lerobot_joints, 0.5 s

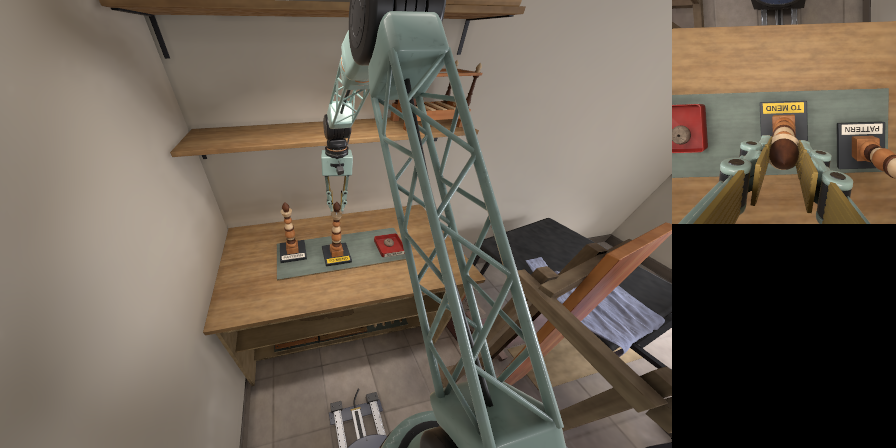R joints 0 44 86 0 51 -169, 896 -2 350, -1 0 -100, 19 98 0, 33. Torso joints 334. Base. Camera 64 191 934, 76 -17 -63, -22 -98 0
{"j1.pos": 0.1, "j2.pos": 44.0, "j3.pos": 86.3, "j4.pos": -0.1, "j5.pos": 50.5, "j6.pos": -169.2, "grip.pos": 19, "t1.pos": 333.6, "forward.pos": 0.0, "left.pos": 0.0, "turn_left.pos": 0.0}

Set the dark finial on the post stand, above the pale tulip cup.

{"j1.pos": 0.2, "j2.pos": 45.1, "j3.pos": 85.2, "j4.pos": -0.2, "j5.pos": 50.0, "j6.pos": -169.0, "grip.pos": 16, "t1.pos": 333.6, "forward.pos": 0.0, "left.pos": 0.0, "turn_left.pos": 0.0}
